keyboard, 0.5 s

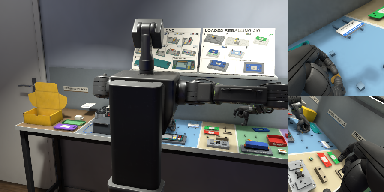R 503 496 1304, -25 94 22, -27 -29 92, 39, tips 13 4 96, 13 75 97, 5 37 62, -8 34 56, -18 33 50. L 196 666 1573, 34 93 -16, -43 0 -90, 1, tips 15 -29 91, 15 -48 91, 5 -37 56, -8 -33 51, -18 -33 46. Base. Camera 667, 0 26 96, 100 0 0

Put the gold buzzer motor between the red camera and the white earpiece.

L> d4 r36 s42 i2 q3 middle 0 -1 -1 ring 0 -1 -2 little 0 -1 -1
